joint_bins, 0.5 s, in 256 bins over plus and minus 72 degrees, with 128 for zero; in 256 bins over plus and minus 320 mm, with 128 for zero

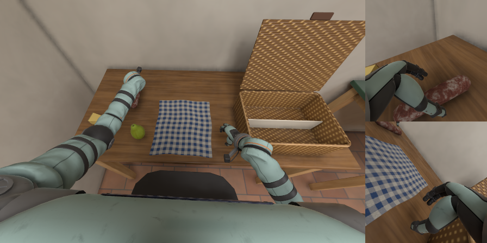R joints -11 27 -25 133 25 -77 44, 333 -171 92, 17 4 -99, 96 24 17, 48, tips 12 9 104, 18 70 105, 3 70 105. L joints 39 15 -11 57 10 -89 146, 619 315 68, 52 -10 -85, 1 -99 13, 72, tips 13 3 104, 18 -82 106, 4 -82 105. Torso joints 385. Base. Camera 69 3 651, 51 3 -86, 5 -100 0

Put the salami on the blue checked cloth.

128 128 128 128 128 128 128 151 128 128 128 128 128 128 128 128 128 133 127 121 105 120 149 131 188 128 125 128 128 130 128 128 131 128 128 128 128 128
